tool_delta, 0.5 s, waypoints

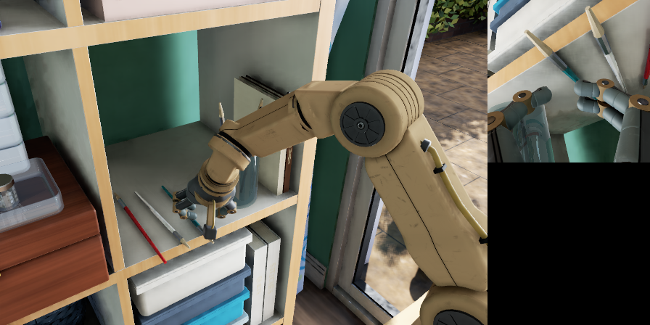R -68 487 599, -28 87 41, -96 -23 -16, 21, tips 0 -23 112, 10 11 108, -10 14 109. Camera 514, 1 53 85, 100 -3 0

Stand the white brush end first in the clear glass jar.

R499501496500500499498t500505496i500504501m500502500
